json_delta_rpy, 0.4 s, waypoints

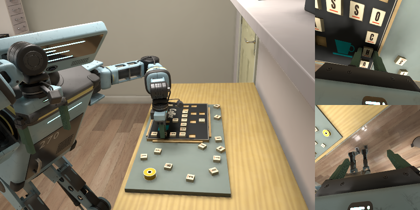R 367 -227 1136, 0 0 -100, 0 -100 0, 110. L 402 308 844, 2 1 -100, 35 -94 -1, 33. Base. Camera 929 -628 1505, -45 78 -44, 88 47 -7

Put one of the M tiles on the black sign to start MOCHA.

{"left": {"position": {"x": 7.6, "y": -10.9, "z": 22.0}, "rotation": {"roll": 0.0, "pitch": 0.0, "yaw": -0.4}, "grip": 0.33}, "base": {"forward": 0.1, "left": 0.2, "turn_left": 0.0}}
